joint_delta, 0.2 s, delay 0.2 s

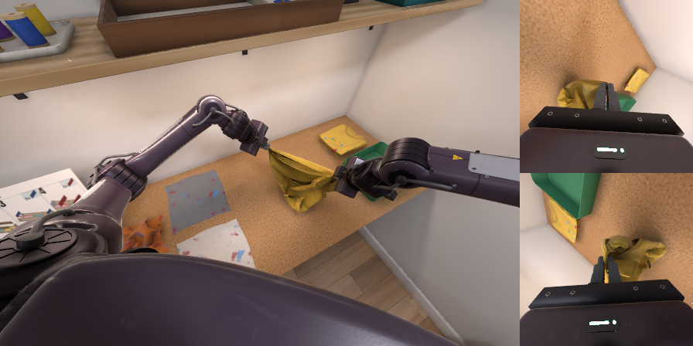R joints 107 48 -119 121 -53 -33 77, 525 -158 226, 60 5 -80, -79 21 -58, 6. L joints 48 40 -42 97 -68 -31 9, 599 120 225, 49 -35 -80, 79 -21 57, 2. Torso joints 791. Base. Camera 127 19 713, 57 15 -81, 26 -97 0

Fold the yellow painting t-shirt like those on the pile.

R503503502505495507499501 L495506503513496497512498 B500500500
